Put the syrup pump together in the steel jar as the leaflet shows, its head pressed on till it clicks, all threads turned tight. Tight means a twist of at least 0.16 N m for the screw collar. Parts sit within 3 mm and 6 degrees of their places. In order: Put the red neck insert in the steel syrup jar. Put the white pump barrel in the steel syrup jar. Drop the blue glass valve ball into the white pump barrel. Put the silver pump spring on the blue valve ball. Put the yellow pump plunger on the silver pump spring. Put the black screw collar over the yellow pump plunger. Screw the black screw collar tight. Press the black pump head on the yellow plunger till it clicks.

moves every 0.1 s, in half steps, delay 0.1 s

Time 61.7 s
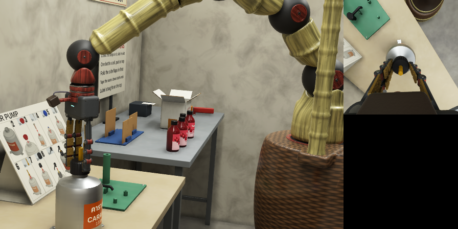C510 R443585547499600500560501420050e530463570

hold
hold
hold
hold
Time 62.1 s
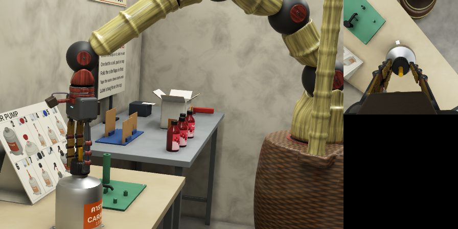C510 R443586547500600500558500418059e529463570

hold
R502500501500496500500
R502500501500476500500
R502500501500450500500
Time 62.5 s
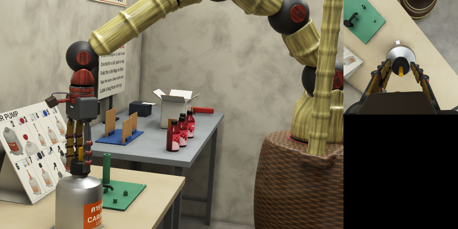C510 R443586547500600500560500420060e529463571

R504500499500422500500
R504500499500402500500
R502500501498392500500
R503500503498390500500
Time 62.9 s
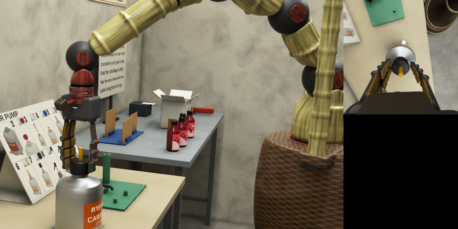C510 R443586547500600500598500478060e529463570

R503500503500390500500
R502500500500390500500
R502500500498390500500
R502500501498390500500
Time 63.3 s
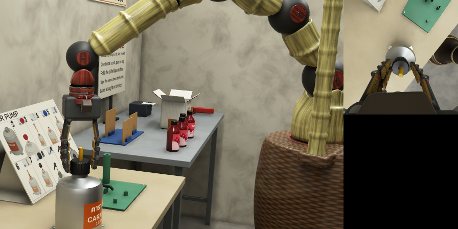C510 R443586547500600500588500547060e529463570

R502498501500390500500
R502498501500390500500
R502500500500390500500
R502500501498390500500
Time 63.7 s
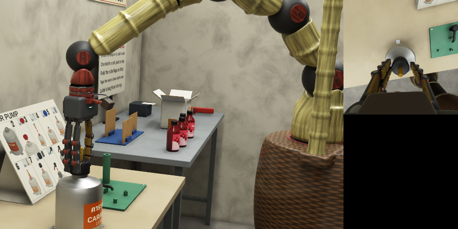C510 R443586547500600500527500596060e529463571

R502500500498390500500
R502500501499390502500
R502500500500390502500
R502500500500390500500
